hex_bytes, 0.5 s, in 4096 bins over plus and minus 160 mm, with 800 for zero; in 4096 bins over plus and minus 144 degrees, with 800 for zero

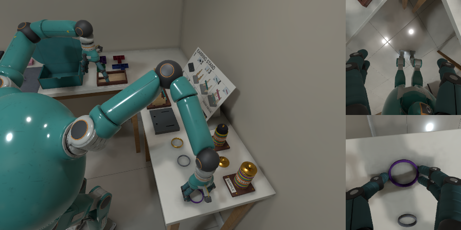R 135 741 341, -1 100 0, -97 0 -24, 55, tips 0 -37 145, 12 36 146, -12 35 146. L -367 568 875, 0 100 0, 89 0 -45, 126, tips 0 75 145, 12 -74 147, -12 -74 147. Base. Camera 758, 4 69 73, 100 -6 0

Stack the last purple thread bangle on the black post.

60265B4D67FC8007D8980800800800800800800800800800800800800800800800000800800800800800800800800800800800800
